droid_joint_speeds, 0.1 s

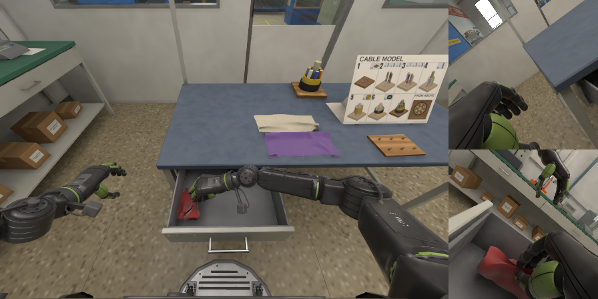R joints 54 26 -88 94 99 -26 -50, 373 97 734, 0 40 -92, -1 92 40, 0, tips 17 45 122, 22 60 126, 4 59 124, -13 54 122, -28 57 109. L joints 0 108 -42 138 -19 -36 121, 374 345 848, 33 -8 -94, -94 0 -33, 51, tips 14 -14 125, 21 -79 126, 4 -80 125, -13 -80 121, -27 -82 110. Torso joints 352. Base. Head 0 48. Camera 100 2 1319, 67 0 -74, 0 -100 0

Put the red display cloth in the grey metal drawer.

[-0.07, -0.02, 0.03, -0.08, 0.07, -0.01, -0.14, 1.00, 0.000, 0.000, 0.000, 0.000, 0.000, 0.000, 0.000, 0.000, 0.000, 0.000, 0.000, 0.000, 0.000, 0.000, 0.000, -0.01, -0.01, 0.00, -0.01, 0.00, 0.00, 0.00, 0.47, 0.000, 0.000, 0.000, 0.000, 0.000, 0.000, 0.000, 0.000, 0.000, 0.000, 0.000, 0.000, 0.000, 0.000, 0.000, 0.003, 0.000, 0.000, 0.00, 0.00, 0.00]
